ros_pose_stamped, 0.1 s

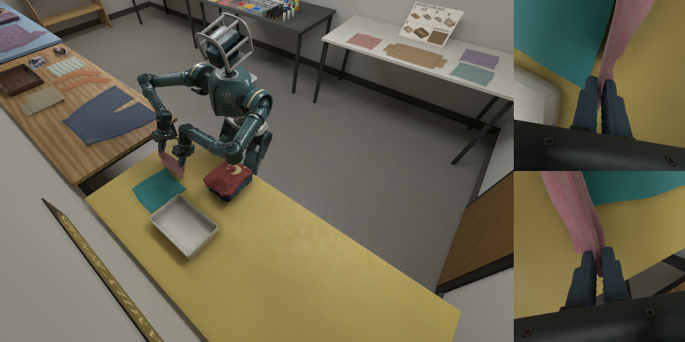R 468 -165 108, 44 -2 -90, 90 -2 44, 8. L 465 12 107, 44 -1 -90, -90 0 -44, 6. Base. Camera 841 890 1125, -47 -41 -78, -64 76 -2
right_pose: {position: {x: 0.4678, y: -0.1651, z: 0.1079}, orientation: {x: 0.696, y: 0.682, z: 0.155, w: 0.164}}
right_gripper: {position: 0.0083}
left_pose: {position: {x: 0.4648, y: 0.0117, z: 0.1070}, orientation: {x: -0.690, y: 0.688, z: -0.162, w: 0.156}}
left_gripper: {position: 0.0065}
base: {forward: 0.0000, left: 0.0000, turn_left: 0.000}

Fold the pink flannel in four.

right_pose: {position: {x: 0.4711, y: -0.1665, z: 0.1079}, orientation: {x: 0.697, y: 0.681, z: 0.155, w: 0.163}}
right_gripper: {position: 0.0053}
left_pose: {position: {x: 0.4673, y: 0.0129, z: 0.1079}, orientation: {x: -0.690, y: 0.688, z: -0.161, w: 0.158}}
left_gripper: {position: 0.0070}
